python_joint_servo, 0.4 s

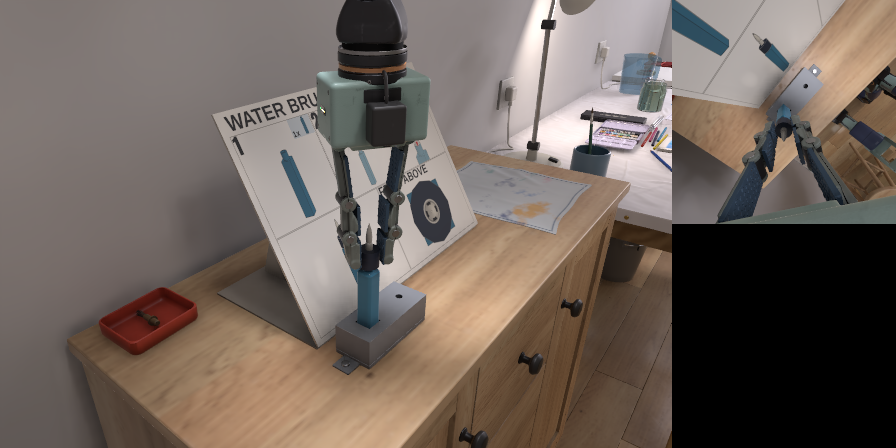R joints -27 19 -2 90 0 71 -119, 476 213 142, 1 0 -100, -58 -81 -1, 23. Torso joints 196. Base. Camera 186 617 417, 57 -69 -45, -78 -63 -2
arm.servo_j([-0.471, 0.330, -0.028, 1.563, 0.004, 1.240, -2.074])
arm.gripper.move(0.023)
torso.move(0.196)
base.move(0.000, 0.000, 0.000)

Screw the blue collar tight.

arm.servo_j([-0.565, 0.335, -0.150, 1.560, 0.045, 1.245, -1.202])
arm.gripper.move(0.000)
